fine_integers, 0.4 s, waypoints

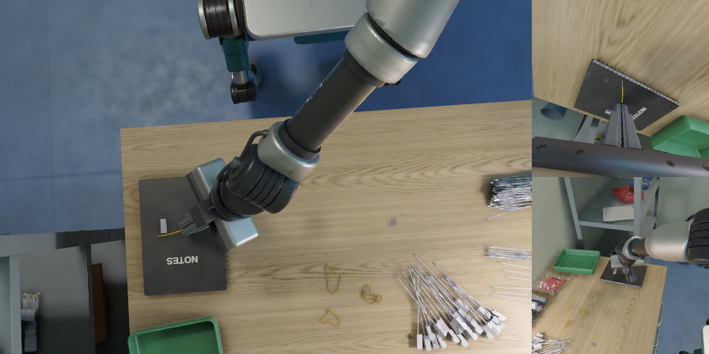R 632 -317 42, 17 -49 -85, 95 32 0, 1. Camera 637 -187 918, -8 1 -100, 12 99 0
63212,-31662,4244,15497,21622,-4331,78

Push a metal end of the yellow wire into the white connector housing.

59186,-31667,4244,22288,16011,-6371,483
